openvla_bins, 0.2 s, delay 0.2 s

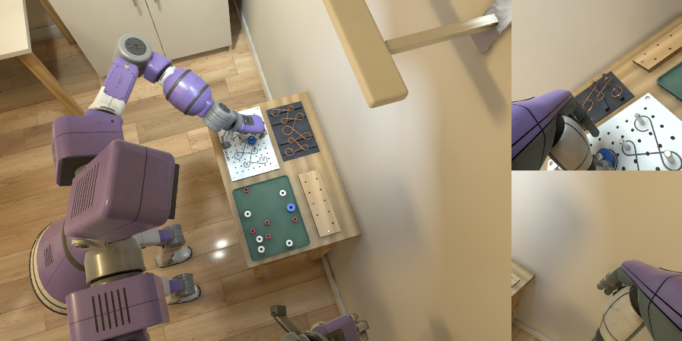R 155 332 833, 0 33 94, 96 -26 9, 96, tips 15 -12 123, 21 106 124, 4 106 125, -13 107 122. L -8 -110 1355, 0 32 95, -96 27 -9, 23, tips 15 -20 125, 15 -73 126, 7 -43 68, -10 -41 61. Base. Camera 1298, 0 -33 -94

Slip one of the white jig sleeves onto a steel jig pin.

128 128 128 128 128 128 255 128 128 128 128 128 128 128 128 128 128 128 128 146 159 117 128 128 128 61 128 128 128 128 128 128 128 128 128 128 128 128 128 128 128
